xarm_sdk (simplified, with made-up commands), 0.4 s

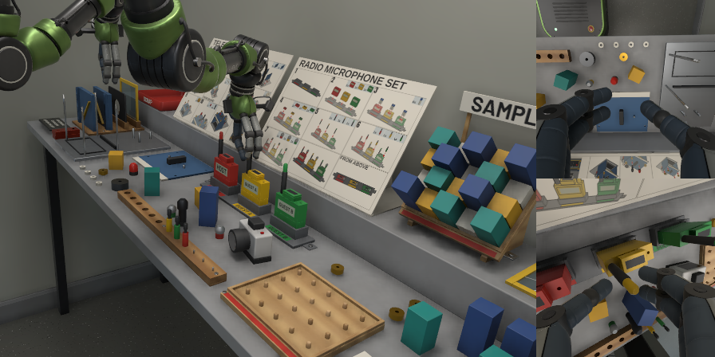R 536 40 140, -6 -39 -92, -14 -91 40, 28, tips 0 -23 145, 12 22 147, -12 21 147. L 328 399 272, 0 -1 -100, 11 99 -1, 31, tips 0 25 145, 12 -23 147, -12 -24 146. Base. Camera -111 -848 501, 59 73 -36, 79 -60 8
right.set_servo_cartesian([535.6, 40.2, 140.2, 156.5, -0.2, -8.9])
right.set_gripper_position(188)
right.move_thumb(0.0, -23.2, 144.9)
right.move_index(11.5, 22.3, 146.7)
right.move_middle(-11.5, 21.3, 146.5)
left.set_servo_cartesian([328.3, 399.3, 271.9, -179.7, -0.2, 174.0])
left.set_gripper_position(211)
left.move_thumb(0.0, 24.9, 145.3)
left.move_index(11.5, -23.2, 146.6)
left.move_middle(-11.5, -23.7, 146.4)
base.move(0.0, 0.0, 0.0)

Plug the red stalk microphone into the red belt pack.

right.set_servo_cartesian([504.2, 23.4, 190.1, 159.3, 0.1, -13.1])
right.set_gripper_position(191)
right.move_thumb(0.0, -23.5, 145.0)
right.move_index(11.5, 22.5, 146.7)
right.move_middle(-11.5, 22.3, 146.5)
left.set_servo_cartesian([328.3, 399.2, 271.9, -179.7, -0.2, 174.0])
left.set_gripper_position(210)
left.move_thumb(0.0, 25.0, 145.3)
left.move_index(11.5, -23.4, 146.5)
left.move_middle(-11.5, -22.9, 146.3)
